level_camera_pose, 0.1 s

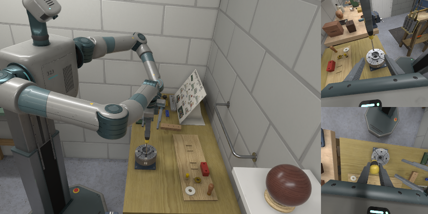R -1 785 961, 0 100 0, -2 0 100, 31. L 13 846 1095, -11 61 -78, -99 0 14, 75. Camera 1043, 5 54 84, 100 -8 0
R500696490500600500498500600031 L503711524489561422401500514075

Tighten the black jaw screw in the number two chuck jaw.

R500696490500600500446500584021
